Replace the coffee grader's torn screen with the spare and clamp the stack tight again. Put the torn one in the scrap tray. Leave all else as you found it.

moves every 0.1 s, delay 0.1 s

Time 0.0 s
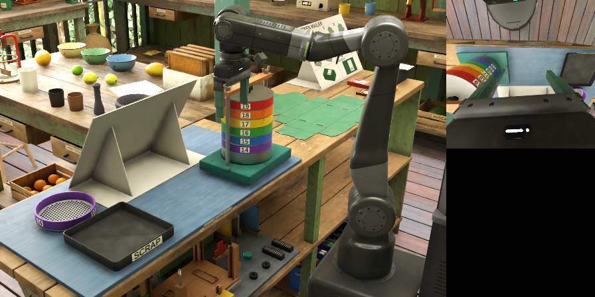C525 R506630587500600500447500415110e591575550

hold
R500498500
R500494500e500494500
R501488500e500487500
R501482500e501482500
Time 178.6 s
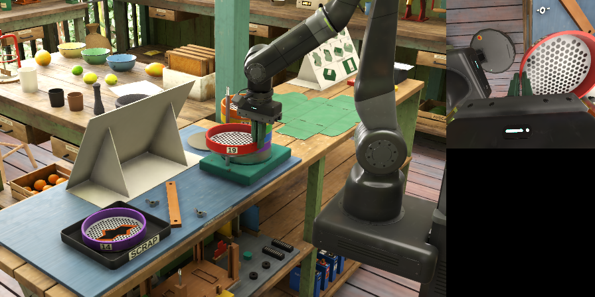C525 R525650578500600500419500559005e584530551

R529456516
R529464526
R528471536
R524480544
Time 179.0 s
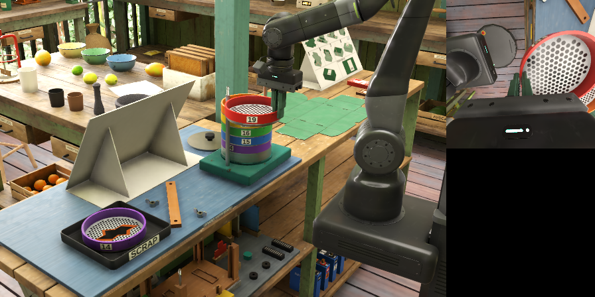C525 R538633587500600500419500559005e607530546

R519487550
R508491554
R497493555
R486495549
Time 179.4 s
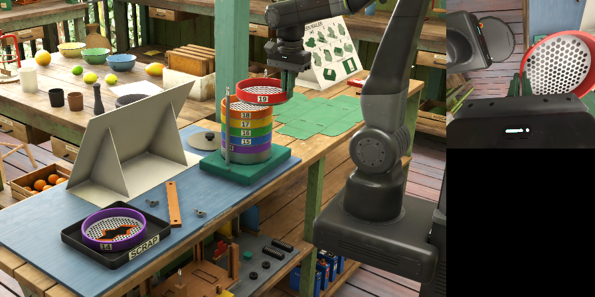C525 R544627609500600499419500559005e602530545

R480496540
R478498530
R480501522
R488506512
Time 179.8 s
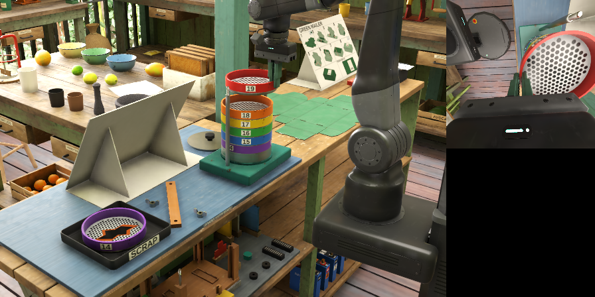C525 R536626625501600500419501559005e588530556

R496510504
R501509499
R501506499
hold
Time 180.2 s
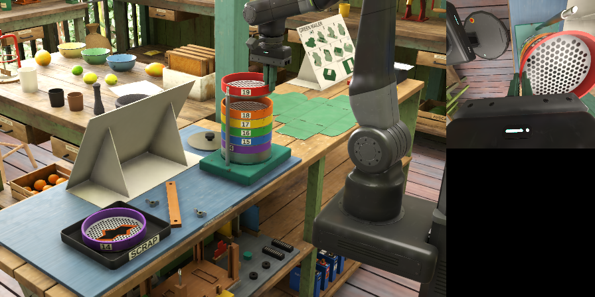C525 R534630627500600500419500559005e584531560

hold
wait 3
R500500499
hold
R500499499
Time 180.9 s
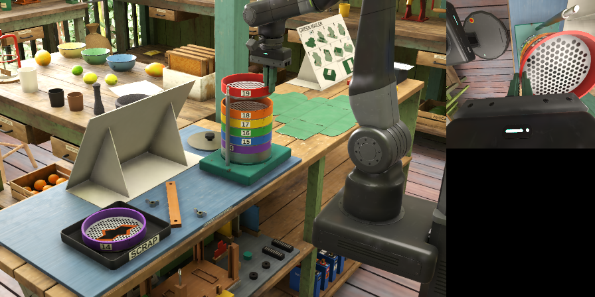C525 R534631627500600500419500559005e583531560

hold
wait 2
R500508499
R500518499
R500520499
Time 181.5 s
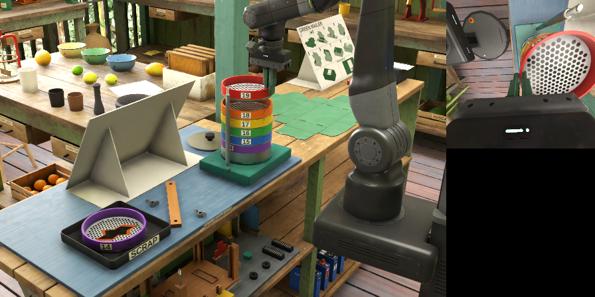C525 R534633626501600500419500559005e583531561

R500517500
R501512499
R501506499
R500502499
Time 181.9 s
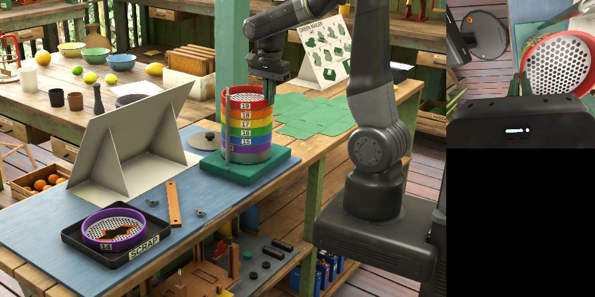C525 R534640626500600500419500559005e580532563

hold
hold
R500499500
hold
hold
